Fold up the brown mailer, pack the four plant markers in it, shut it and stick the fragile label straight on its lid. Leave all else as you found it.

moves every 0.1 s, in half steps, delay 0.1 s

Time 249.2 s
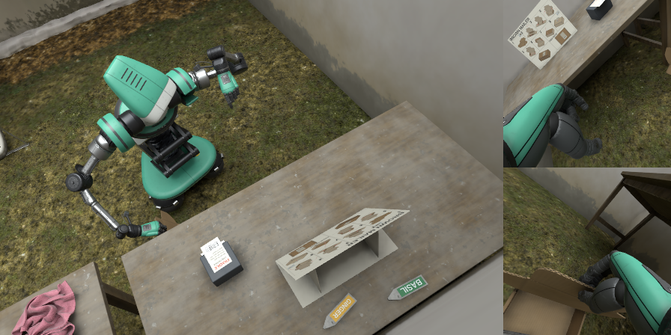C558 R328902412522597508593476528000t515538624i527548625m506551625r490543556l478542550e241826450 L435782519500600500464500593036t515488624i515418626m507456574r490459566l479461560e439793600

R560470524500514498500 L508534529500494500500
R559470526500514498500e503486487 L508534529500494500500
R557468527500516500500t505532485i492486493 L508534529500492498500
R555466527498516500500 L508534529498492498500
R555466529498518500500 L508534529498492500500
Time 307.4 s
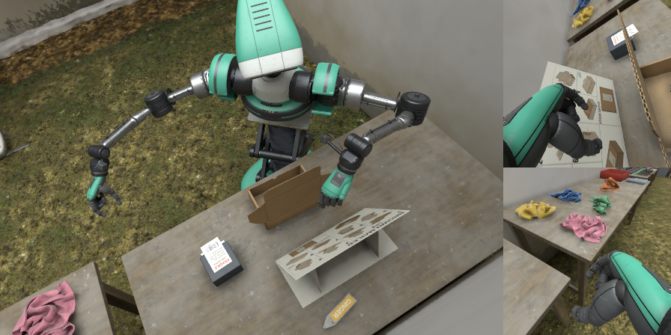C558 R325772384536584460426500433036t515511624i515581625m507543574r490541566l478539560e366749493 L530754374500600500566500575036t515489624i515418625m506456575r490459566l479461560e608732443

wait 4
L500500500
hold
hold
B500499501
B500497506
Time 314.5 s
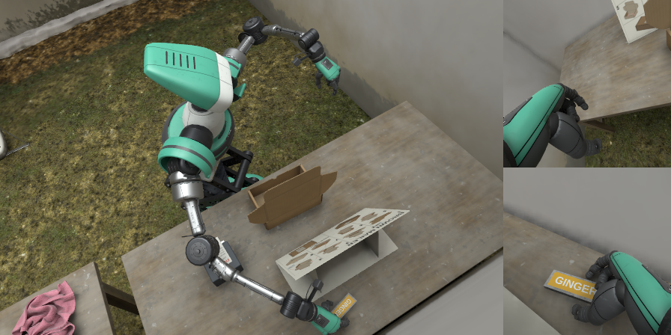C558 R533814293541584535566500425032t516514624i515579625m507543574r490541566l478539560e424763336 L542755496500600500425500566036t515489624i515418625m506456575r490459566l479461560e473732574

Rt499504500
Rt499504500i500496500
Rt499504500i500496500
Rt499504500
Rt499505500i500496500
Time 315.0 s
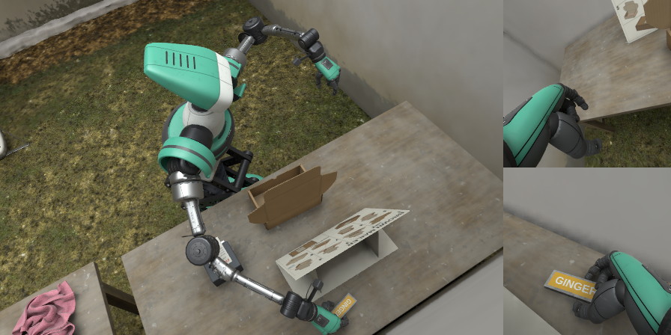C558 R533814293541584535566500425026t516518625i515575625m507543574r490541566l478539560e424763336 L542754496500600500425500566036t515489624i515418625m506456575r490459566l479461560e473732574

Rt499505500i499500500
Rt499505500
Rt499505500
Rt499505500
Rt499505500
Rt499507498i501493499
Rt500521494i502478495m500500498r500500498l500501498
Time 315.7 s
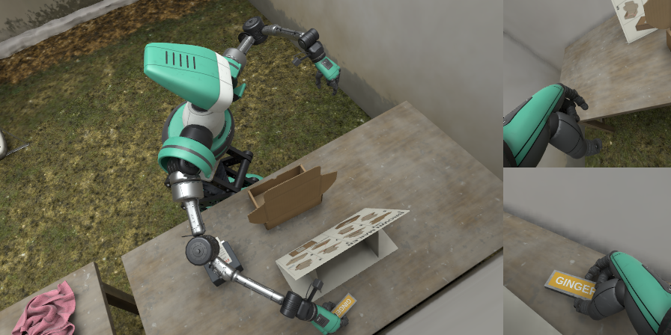C558 R532813293541584535566500425020t516524625i515575625m507543574r490541566l478539560e424763336 L542754496500600500425500566036t515489624i515418625m506456575r490459566l479461560e473732574

Rt502533487i505466488m500500497r500500497l501500497
Rt503535485i505463486m500500497l501501497
Rt503536485i504463485m500500497r500500497l501501497
Rm500500497r500500497
Rm500500497l500500498
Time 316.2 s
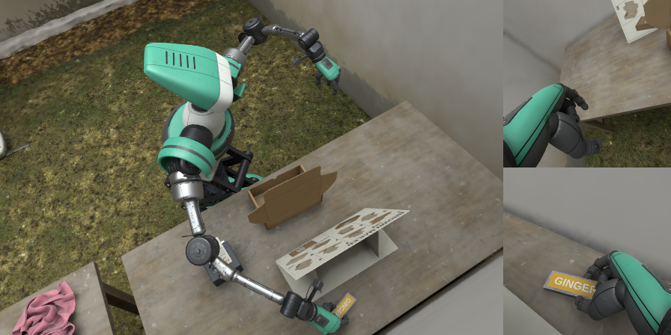C558 R532814293541584536566500425016t516527624i518573625m507543569r490541562l479540555e424763336 L542754496500600500425500566036t515489624i515418625m506456575r490459566l479461560e473732574

Rm500500497r500500497l500500498
R500500500
R497488497m500500497r500501497l500501498
R492472491
R482450483t505532487i501465487m500501497r500501498l500501498e478472484
R473434477t506524492i500473492r500501498l500501498
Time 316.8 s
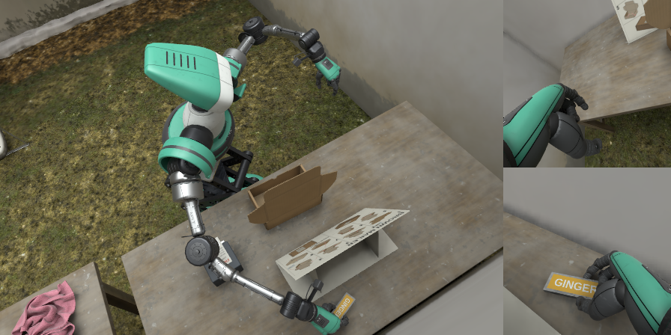C558 R532811292541584536566500425016t514527624i519573625m507543565r490541558l478541552e422760334 L543755496500600500425500566036t515489624i515418625m506456575r490459566l479461560e473732574

R475414479t507523493i495474492m500501498
R484400485t511527490i491471489m500501499r499501499
R492390493t510531488i501468488
R495384497t505535485i505466487
R498382498t502537484i505465486r500501500
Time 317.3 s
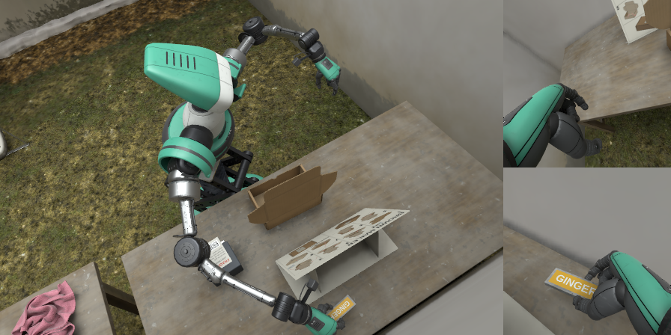C558 R527787288541584535566500425018t522526624i518572625m507545562r490542556l478542550e417751331 L542754496500600500425500566036t515489624i515418625m506456575r490459566l479461560e473732574

R500390498t501536485i503464486
R500428500t500535485i507465487
R500472500
Rt498535485
hold
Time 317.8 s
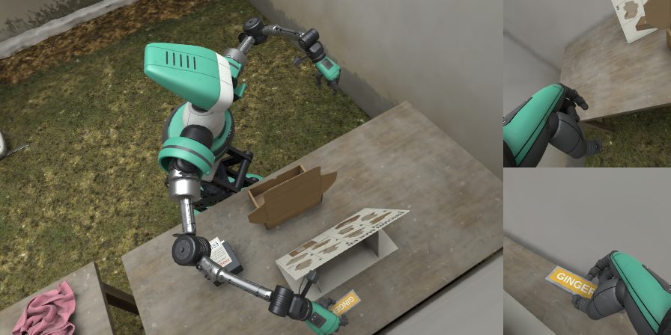C558 R527769288541584536566500425017t522527624i514572625m507545562r490543556l478542550e419748330 L542755496500600500425500566036t515489624i515418625m506456575r490459566l479461560e473732574

hold
hold
B499501498
Rt499535485i507464486 B497506491
B494513479
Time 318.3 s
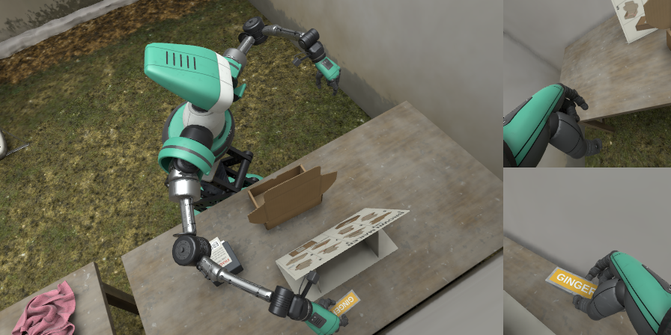C558 R526769288541584536566500424017t520527624i514572625m507545562r490543556l478542550e418748331 L543755496500600500425500566036t515489624i515418625m506456575r490459566l479461560e474732574

B491520467
B489526457
Rt499535485 B487532447
B484538438
B482543430
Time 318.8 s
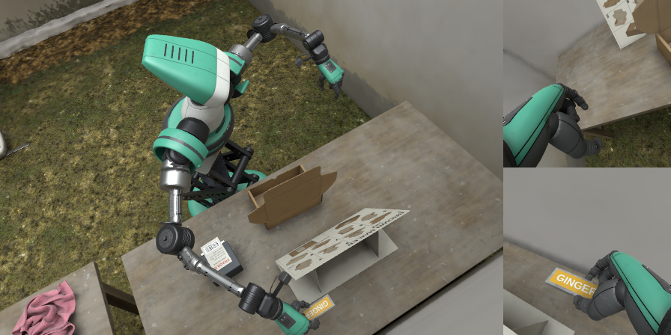C558 R499769286546584529554500416017t519527624i514572625m507545562r490543556l478542550e396748347 L545754490500600500435500576036t515489624i515418625m506456575r490459566l479461560e490732577

B481547424
B481550419
R500498502500502500500 B480552416
B480552415
B480551416
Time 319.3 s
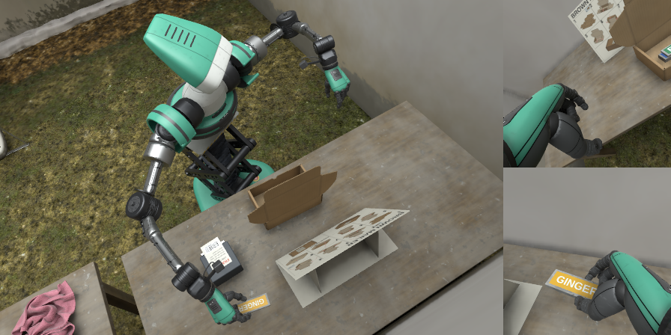C558 R447769295552584515528500404017t517527624i514572625m507545562r490543556l478542550e364748382 L547754478500600500459500591036t515489624i515418625m506456575r490459566l479461560e519732577

B480550418
R502500500t500535485i507463485 B481548422
B482545427
B483541434
B485535442
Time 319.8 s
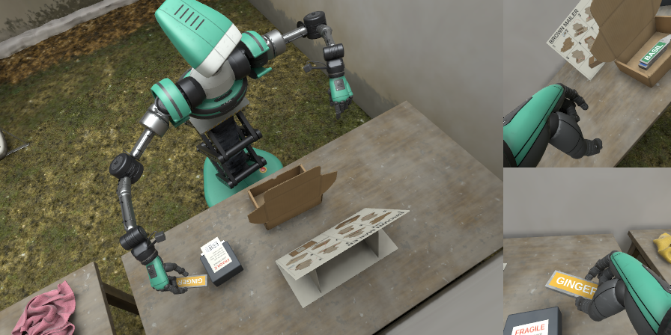C558 R400769317554584500501500400018t514526624i514572625m507545562r490543556l478542550e344748423 L547754466500600500485500599036t515489624i515418625m506456575r490459566l479461560e546732569

B488529452
B490522463
Rt506535485 B493516474
B496509486
hold
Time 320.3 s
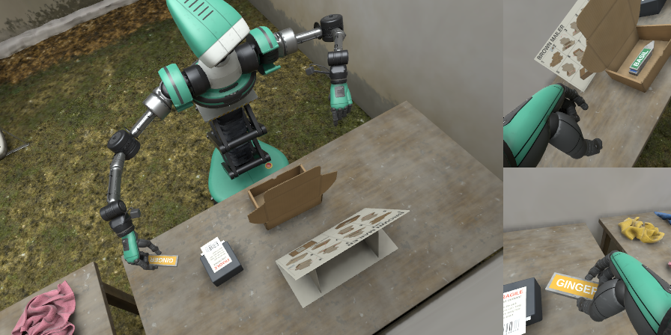C558 R379769333554584493487500401018t513526624i514572625m507545562r490543556l478542550e339748442 L545754460500600500499500600036t515489624i515418625m506456575r490459566l479461560e557732563

hold
hold
hold
hold
R543504530500494500500
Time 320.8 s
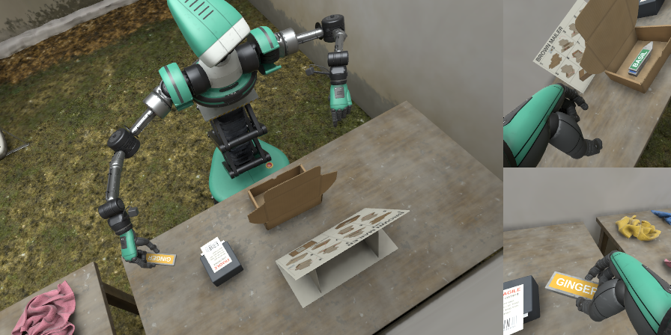C558 R378769333554584493486500401018t514526624i514572625m507545562r490543556l478542550e339748443 L545754460500600500499500600036t515489624i515418625m506456575r490459566l479461560e557732563

R588512557500486500500
R612520574500482500500
R610516573500484500500
R610516573502484500500
R612514572502482500500
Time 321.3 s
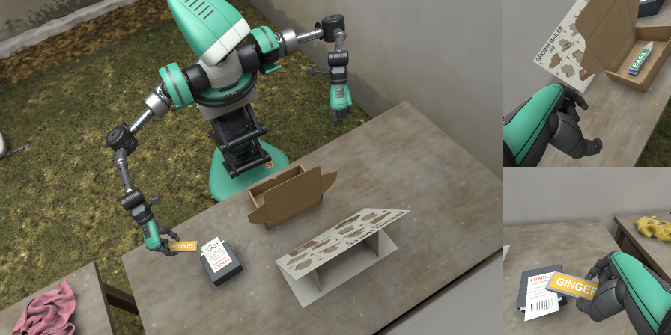C558 R401773347554584498498500400018t514526624i514572625m507545562r490543556l478542550e335749446 L545755460500600500499500600036t515489624i515418625m506456575r490459566l479461560e557732563

R612516574500482500500
R610516573500482498500e514512491
R610516573500482498500
R609514571500484500500
R612516572500484500500
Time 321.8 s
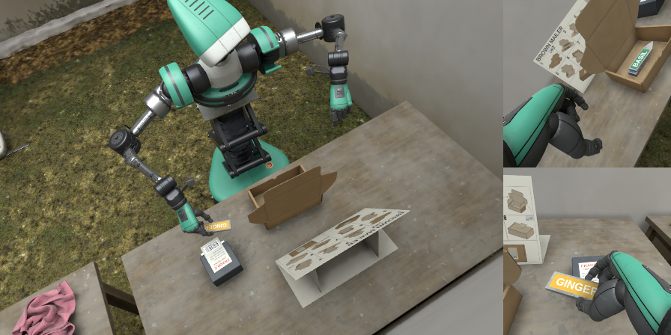C558 R430777365554584507513500401018t514526624i514572625m507545562r490543556l478542550e340754443 L545754460500600500499500600036t515489624i515418625m506456575r490459566l479461560e557732563

R612514572502482500500
R610516573502482500500
R609514571500482498500e558528475
R612514572500484498500t506536486e562526476
R612514572500484500500
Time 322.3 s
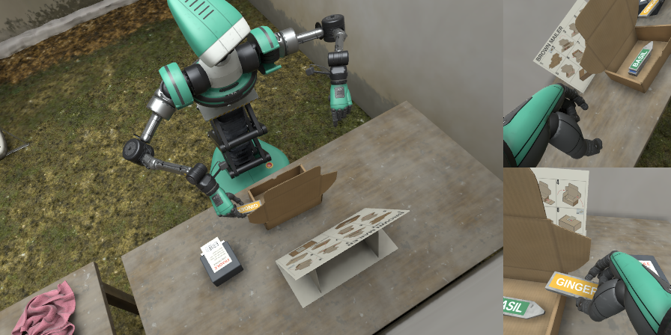C558 R459781383552584515528500404018t514526624i514572625m507545562r490543556l478542550e354762437 L545755460500600500499500600036t515489624i515418625m506456575r490459566l479461560e557732563

R610514573500482500500
R607518569500482500500
R597530563498486498500
R583544554498488498500
R550566534e534526507
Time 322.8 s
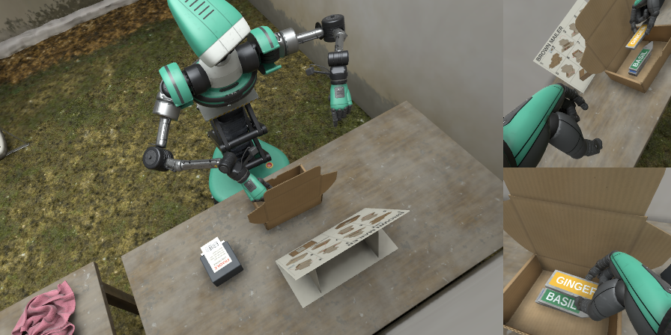C558 R486788400550584522541500409018t517526624i514572625m507545562r490543556l478542550e373770434 L545755460500600500499500600036t515489624i515418625m506456575r490459566l479461560e557732563

R519574514
R500568502
R498548500t502536485
R498534500500500500500
R498524500
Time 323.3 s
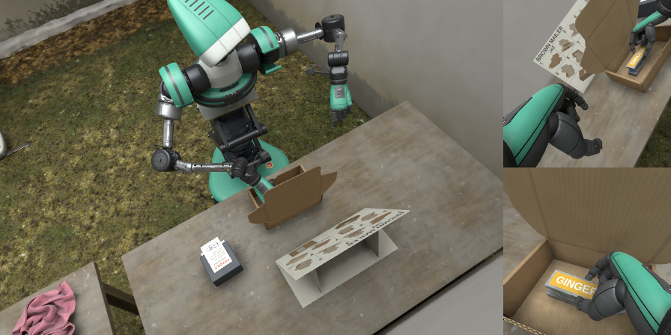C558 R491803403549584523543500410018t516526624i514572625m507545562r490543556l478542550e374775437 L545754460500600500499500600036t515489624i515418625m506456575r490459566l479461560e557732563

R498514500
hold
hold
hold
R500506500t501519494i503481495 L510512469486486511500t500499500i500502500
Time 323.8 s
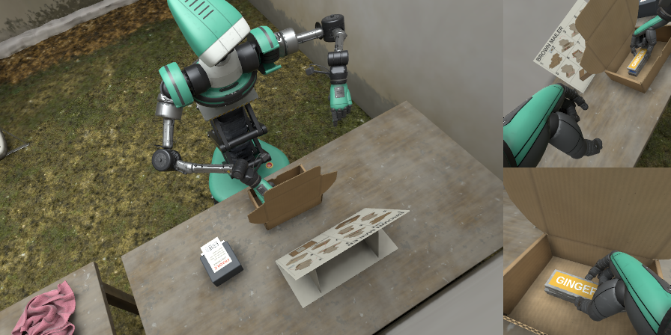C558 R491805403550584523543499410018t516526624i514572625m507545562r490543556l478542550e374775437 L545755460500600500499500600036t515489624i515418625m506456575r490459566l479461560e557732563

Rt500501500i500500501 L519522437472474520500t501494500i501506500m500500499r500500499l500500499
R500502500t500499500i500501500 L526530421465468526500t500498500i500502500r500501500l500500499
R498498500t500499500i500501500 L526530419462466524500t500496500i500504500
R498480498t500499500i500501500 L524532419459464521500t499500500i500499500l500500501
R498456498t500498500i500502500 L522532422457464517500t500501500i500499500m500500501
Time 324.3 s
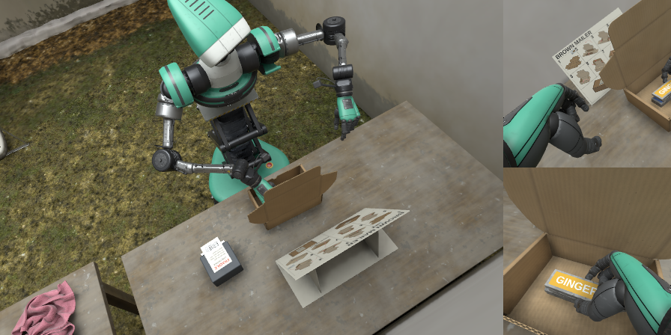C558 R491804403549584523543500410022t516523624i514575625m507545562r490543556l478542550e374775437 L550761440484594471471524593030t515485624i515423625m507456574r490460566l479461559e557735561

R496424501494500501500t500489500i501508500m500499504r500498503l500499503 L520530422456466514500t500501500r500499500
R492404502486500501500t499485500i500513500m500498507r500497504e496464480 L518530422455466512500
R486396503474500502500t499483500i501516500m500499508r500498507l501498506 L514530423457468507500
R482402502462500502500t499483500i500517500m500500506l500499503 L511530428459470507500
R482408500451500502500t500483499i501515499m500500505r500499503l501498503 L508520449468480505500
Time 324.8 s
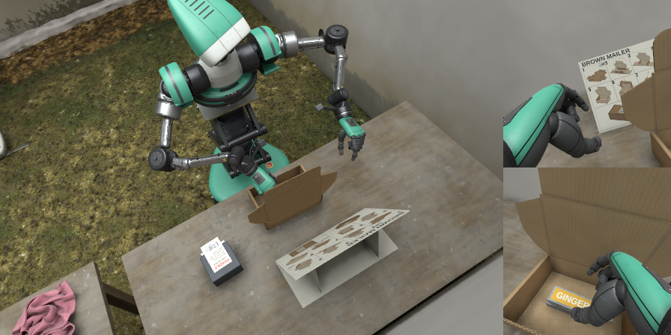C558 R488782403548587508542485411050t515504625i515594626m507544571r490540563l478540556e372767433 L554768420488576436444548568032t515486624i515421625m506456575r490460566l478461560e559742551

R484408499447502501500t500484498i501512498r500500502l501499503
R485408499447502499500r500500502 L501498496494496499500
R486410501447502499500i500503499r500500502e492474490
R489412496447500499500l500500501e494472489
R494412493447500499500t500499500r500500501e496476491
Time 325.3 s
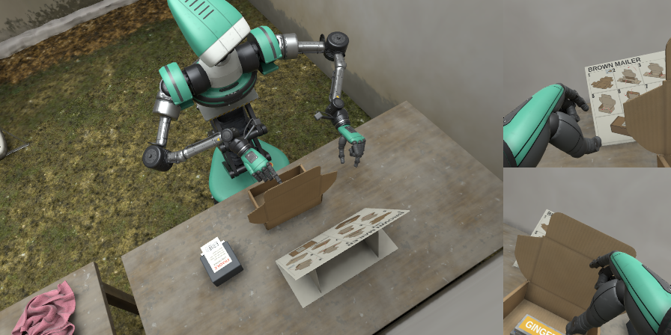C558 R484758401547582466541446427071t515488623i515606624m507543574r490540565l479539559e370761430 L555769417491571430440552561032t515486624i515421625m506456575r490460566l478461560e559745549

R505416485448498497500e501480494 L500498500
R513424475450496494500e503484495
R523458456464496495500
R529498443483496497500
R523516454496498499500
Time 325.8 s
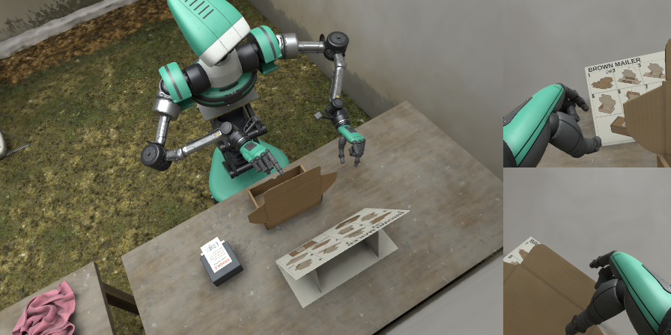C558 R488743392549565442542424451072t515488623i515606624m507543574r490540566l479539559e372758429 L555769417491571430441552561032t515486624i515421625m506456575r490460566l478461560e558745549

R509512478
hold
hold
hold
hold
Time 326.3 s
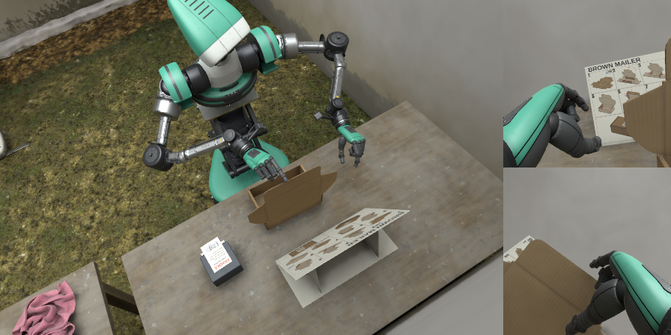C558 R489745389549564442542424451072t515488623i515606624m507543574r490540566l479539559e373759429 L555769417491571430441552561032t515486624i515421625m506456575r490460566l478461560e558745549

R502516498
R503530495
R500536500
R495528507
R491518516
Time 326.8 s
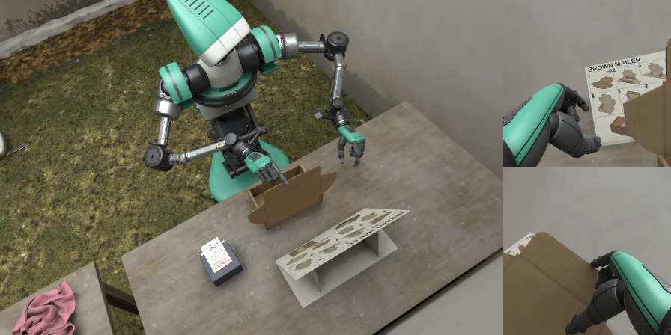C558 R489751389550564442541423451074t515488623i515609622m507543574r490540566l479539559e372762430 L555769417491571430441552561032t515486624i515421625m506456575r490460566l478461560e558745549

R490514521i500496502
R487514525i500493503e484502503
R485518528i500491503e482502504
R481526535i501490504e479508507
R480536539i501489504
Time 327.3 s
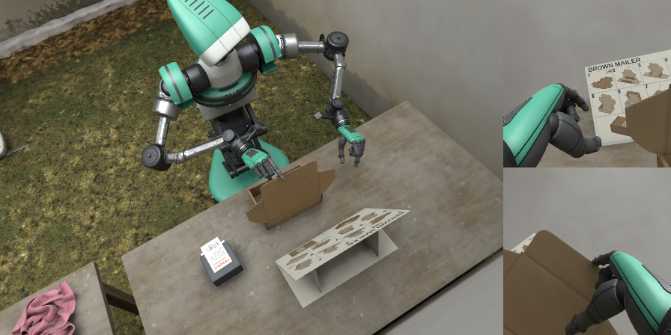C558 R486753396550563441541423452075t515488623i515612621m507543574r490540566l479539559e368763432 L555769417491571430441552561032t515486624i515421625m506456575r490460566l478461560e558745549

R480550539i501487505
R482566532i500483506
R490580521i500480508
R497588505i501475509
R502578498i501476508e491518514
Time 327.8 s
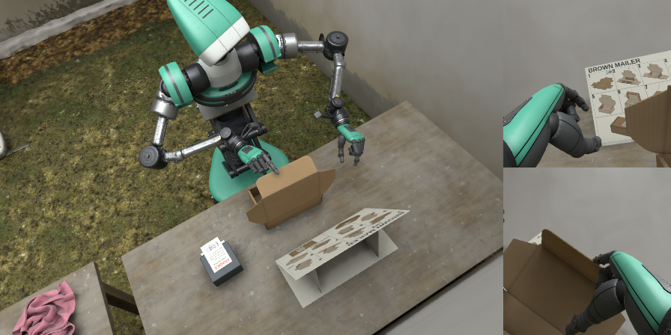C558 R482765404550563441541422452071t515488623i515603624m507543574r490540566l479539559e363770437 L555769417491571430441552561032t515486624i515421625m506456575r490460566l478461560e558745549

R500558498i500487503e494512509
R507554484502500502500i500495501e502512508
R514554468i499500500e509516504
R504534489i499503499e501508506
R481514525i499505499e483502508
